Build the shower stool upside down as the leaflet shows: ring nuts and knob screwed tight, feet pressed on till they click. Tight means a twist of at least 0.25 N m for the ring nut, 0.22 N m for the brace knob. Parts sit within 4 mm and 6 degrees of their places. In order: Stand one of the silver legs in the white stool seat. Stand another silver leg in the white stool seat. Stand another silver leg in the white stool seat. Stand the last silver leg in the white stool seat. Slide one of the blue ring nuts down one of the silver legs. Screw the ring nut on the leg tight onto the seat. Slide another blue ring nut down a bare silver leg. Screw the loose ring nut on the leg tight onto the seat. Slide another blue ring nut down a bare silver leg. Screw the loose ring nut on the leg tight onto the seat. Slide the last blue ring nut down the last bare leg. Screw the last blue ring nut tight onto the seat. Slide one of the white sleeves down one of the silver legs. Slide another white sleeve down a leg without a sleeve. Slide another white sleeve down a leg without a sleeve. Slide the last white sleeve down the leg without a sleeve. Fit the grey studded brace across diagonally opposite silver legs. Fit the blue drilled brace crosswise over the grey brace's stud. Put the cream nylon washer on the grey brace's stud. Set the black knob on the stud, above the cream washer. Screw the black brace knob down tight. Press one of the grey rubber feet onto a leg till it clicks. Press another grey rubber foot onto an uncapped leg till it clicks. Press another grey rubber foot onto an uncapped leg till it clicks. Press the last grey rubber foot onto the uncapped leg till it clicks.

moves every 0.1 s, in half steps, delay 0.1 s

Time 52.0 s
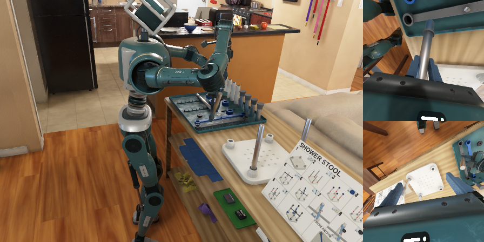C528 R550609561501600500491500600110e532588497 L559686625489594468599510495024e519622702

L537472384462510497500e529520442
L538472386463508494500
L537472384461508495500
L538470386462510497500
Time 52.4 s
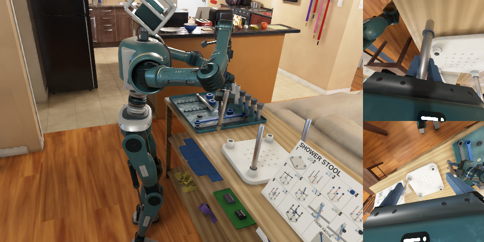C528 R550609561501600500491500600110e532588497 L567680601488583446599505486024e525626689

L536472394467510497500
L523482430479506498500
hold
L500500500
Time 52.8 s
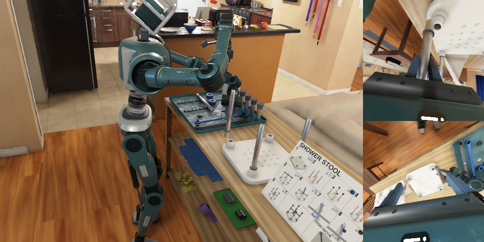C528 R550609561501600500491500600110e532588497 L573676583485571431598501480024e529632675

hold
L504500498500500500500
L522500482497500499500
L537502467e517492449
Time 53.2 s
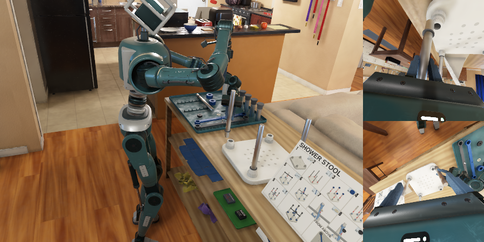C528 R550609561501600500491500600110e532588497 L574676582486571431598500480024e528632675

L528506472
L512512489
L502518499
L498522501
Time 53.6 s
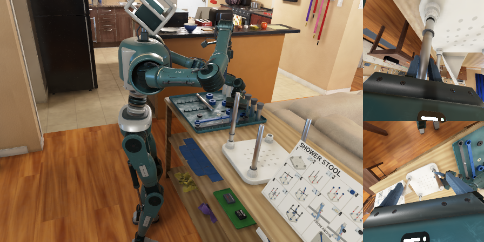C528 R550609561501600500491500600110e532588497 L578678578486570430598500480024e530632666

L500514500
hold
L499502503
hold
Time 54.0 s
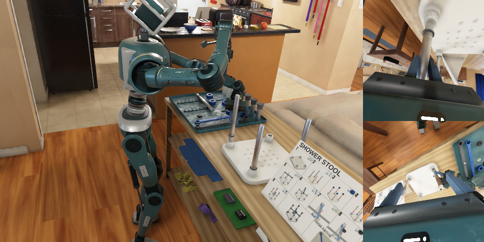C528 R550609561501600500491500600110e532588497 L578680578486570430598500480024e530633666

L499504503502500499500
L501516502
L501530502
L501538502
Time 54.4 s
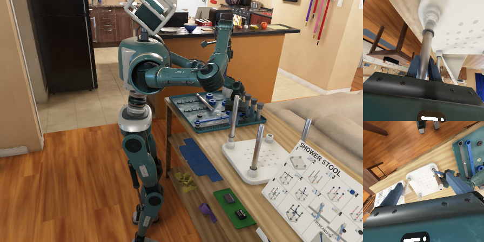C528 R550609561501600500491500600110e532588497 L578683578486570430598499480024e529635665

L501536502502500499520
L501524502
hold
hold
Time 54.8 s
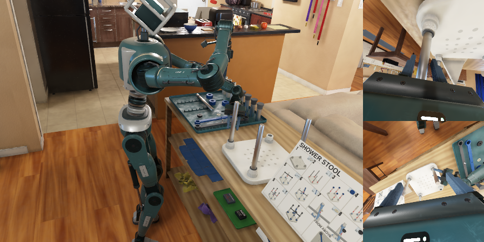C528 R550609561501600500491500600110e532588497 L578688578486570430598499480043e529637664

hold
hold
hold
hold
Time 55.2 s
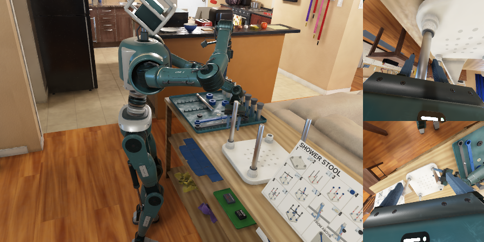C528 R550609561501600500491500600110e532588497 L578688578486571430598499480044e529637664

hold
L500494504
L506468533
L509444565503498501500
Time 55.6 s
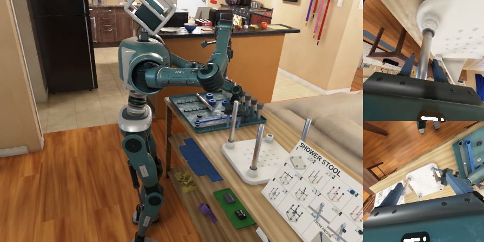C528 R550609561501600500491500600110e532588497 L578687579486571431598499480044e529637664

L500446592510496502500e497462582
L481466604517496503500e487458594
L466488609524494503500
L459500613529492503500
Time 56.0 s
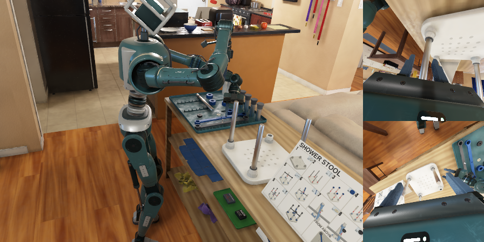C528 R550609561501600500491500600110e532588497 L577678598488576436598501483044e528630680

L456506612531492504500
L455504610531492504500
L455504610531492504500e463466568
L456504612531492504500e462466562
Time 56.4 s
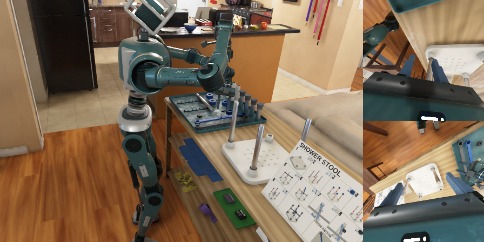C528 R550609561501600500491500600110e532588497 L567679624490589456599507491044e519622701

L455504615531492504500e457468560
L455504613531494504500e458470553
L455504615531494504500
L456504612531492504500
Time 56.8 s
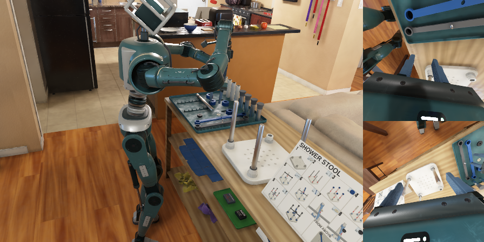C528 R550609561501600500491500600110e532588497 L558679647490596476599510498044e510616713

L455502615533492503500
L455500613532492501500
L455500613530492502500
L455500610531492504500e448480534
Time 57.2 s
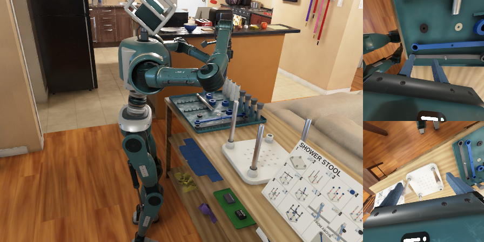C528 R550609561501600500491500600110e532588497 L549680668490599495599511506044e501613720

L455500610531492504500e451482527
L456500612531492504500e448482526
L458502616531492504500
L462506614533492503500
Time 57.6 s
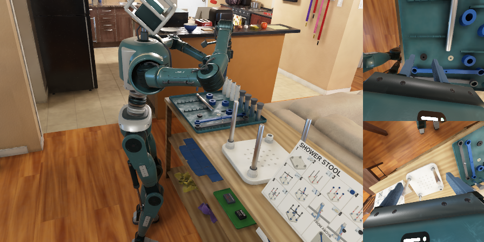C528 R550609561501600500491500600110e532588497 L539680694487597518598511516044e487609727

L473516615536490504500
L487528615538490503500
L507544606539490502500
L524556595538490503500
